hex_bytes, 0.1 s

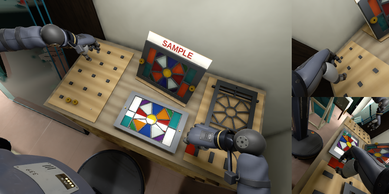R 165 635 88, 1 100 -3, -91 2 40, 9, tips 16 31 124, 15 64 125, 6 45 63, -10 43 56, -22 42 51. L -267 595 505, -1 100 0, -57 0 -82, 25, tips 15 -19 124, 15 -75 126, 6 -43 74, -10 -40 66, -21 -39 59. Base. Camera 708, -2 91 42, 100 3 0

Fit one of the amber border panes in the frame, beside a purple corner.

805932804800800800FFF800800800800800800800800800800800800800800800800800800800800800BD7800800800800800800800800800800800800800800800800800800
